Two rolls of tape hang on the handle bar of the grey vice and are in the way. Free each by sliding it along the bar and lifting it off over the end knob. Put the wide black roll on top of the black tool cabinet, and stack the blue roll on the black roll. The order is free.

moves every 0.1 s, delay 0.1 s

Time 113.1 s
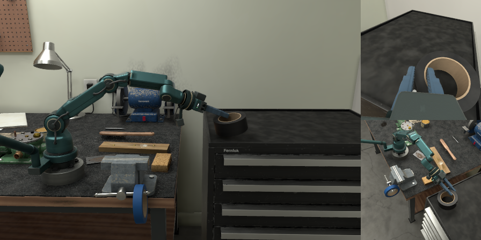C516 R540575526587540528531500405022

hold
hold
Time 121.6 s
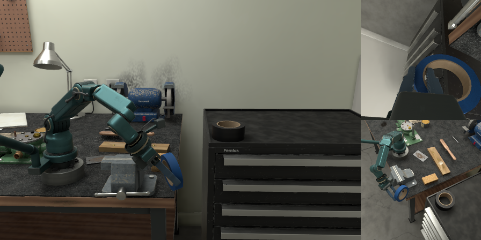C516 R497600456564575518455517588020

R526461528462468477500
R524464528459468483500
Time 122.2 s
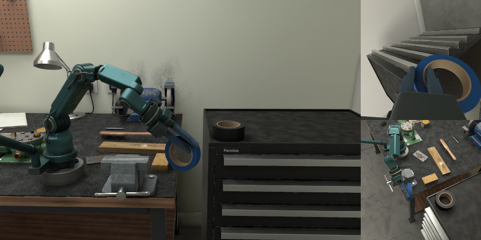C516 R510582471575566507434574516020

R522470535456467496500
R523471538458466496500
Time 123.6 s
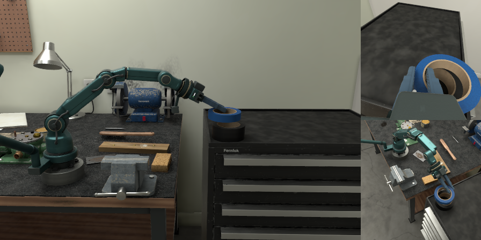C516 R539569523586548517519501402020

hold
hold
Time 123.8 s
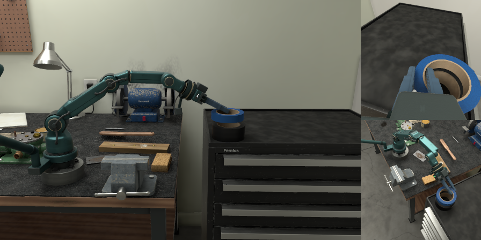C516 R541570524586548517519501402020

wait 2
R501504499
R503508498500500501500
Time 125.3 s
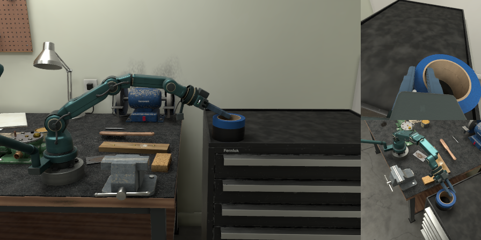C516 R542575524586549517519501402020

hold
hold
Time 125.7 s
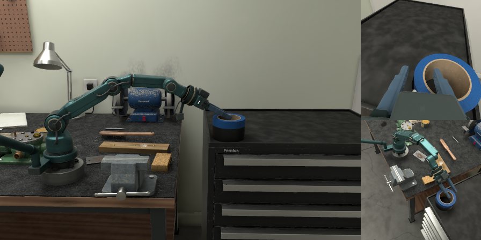C516 R542575524585549517519501402045

R493491498
R486483497
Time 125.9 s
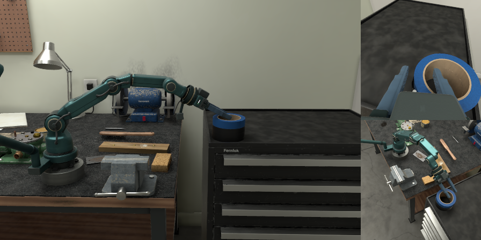C516 R541574523585549517519502402045

R478476496
R467471494499500503518
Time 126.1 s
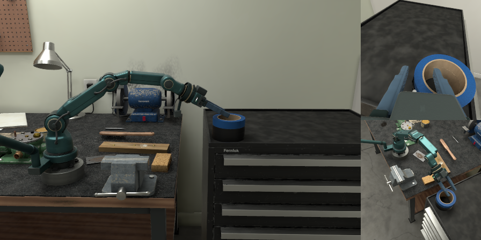C516 R538570523585549517519502402045

R457469492498500509500
R452471490498500511533
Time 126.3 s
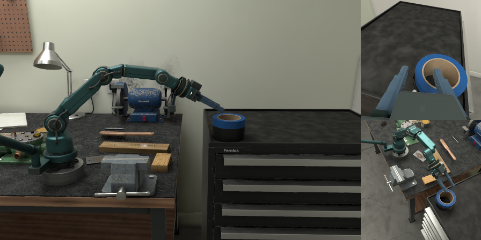C516 R531565521584552516519501402063

R451475490498501510500
R457481491
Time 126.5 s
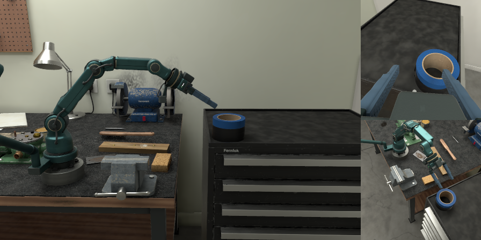C516 R522560520580558516518501402079

R467487494499500504500
R479492496
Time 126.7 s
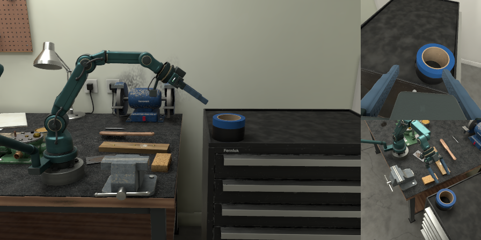C516 R516557518579559515518501402079

hold
hold
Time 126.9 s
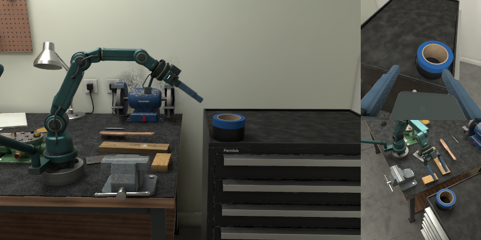C516 R513557518578560515518501402079

hold
hold
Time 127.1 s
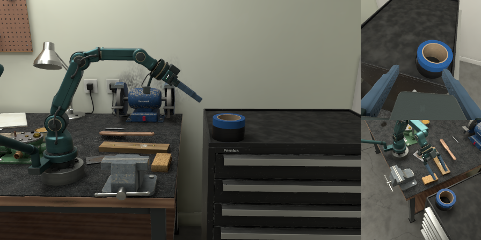C516 R513556518578560515518501402079

hold
hold
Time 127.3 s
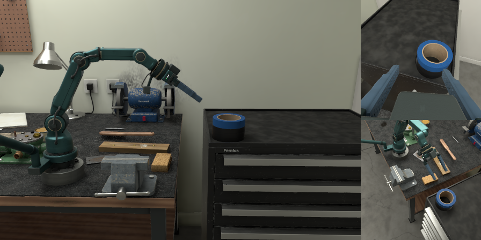C516 R513556518578560515518501402079

hold
hold
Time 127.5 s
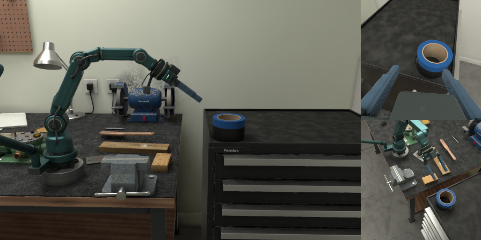C516 R513556518578560515518501402079

hold
hold
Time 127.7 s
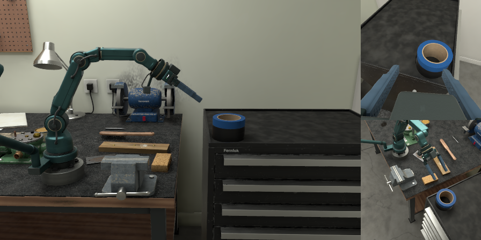C516 R513557518578560515518501402079

done
